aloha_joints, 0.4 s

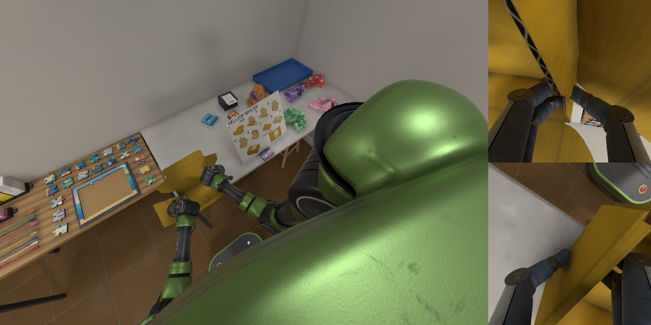R joints -18 0 87 -39 -75 -104, 481 -162 24, 0 0 -100, -62 79 0, 10, tips 0 -6 142, 12 29 147, -12 13 142. L joints -32 -5 90 -46 -75 -42, 508 69 46, 58 -18 -79, 14 98 -13, 0, tips 0 7 143, 12 -8 146, -12 -6 146. Torso joints 716. Base. Camera 84 -41 925, 41 -30 -86, -59 -80 0
[-0.557, -0.093, 1.574, -0.806, -1.313, -0.732, 0.00, 0.000, 0.007, 0.143, 0.012, -0.008, 0.146, -0.012, -0.006, 0.146, -0.311, -0.004, 1.524, -0.675, -1.307, -1.814, 0.08, 0.000, -0.006, 0.142, 0.012, 0.029, 0.147, -0.012, 0.013, 0.142, 0.716, 0.000, 0.000, 0.000]

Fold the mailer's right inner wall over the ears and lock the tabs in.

[-0.551, -0.085, 1.555, -0.802, -1.310, -0.737, 0.00, 0.000, -0.012, 0.133, 0.012, 0.009, 0.138, -0.012, 0.013, 0.138, -0.334, 0.050, 1.457, -0.703, -1.455, -1.620, 0.00, 0.000, 0.010, 0.134, 0.012, 0.012, 0.142, -0.012, 0.004, 0.140, 0.715, 0.000, 0.000, 0.001]
